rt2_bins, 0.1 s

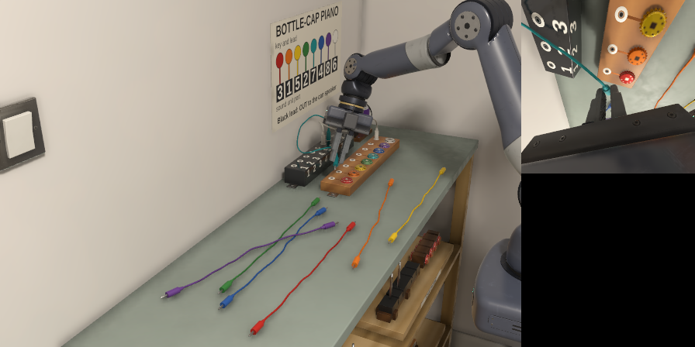R 559 -93 904, 10 38 -92, -85 -44 -28, 11. Base. Camera 30 1211 1467, 46 -80 -40, -87 -49 -2

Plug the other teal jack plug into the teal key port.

0 124 119 132 120 119 136 255 128 128 128
